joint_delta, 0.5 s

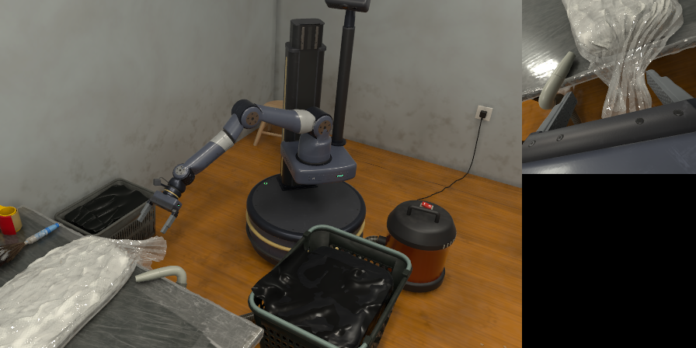R joints 72 77 44 72 21 95, 380 -727 123, 56 -60 -57, -73 -68 0, 110. Torso joints 145. Camera 1889 -658 1229, -83 19 -52, 21 98 2

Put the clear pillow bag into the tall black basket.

R500488506485502516500 T450
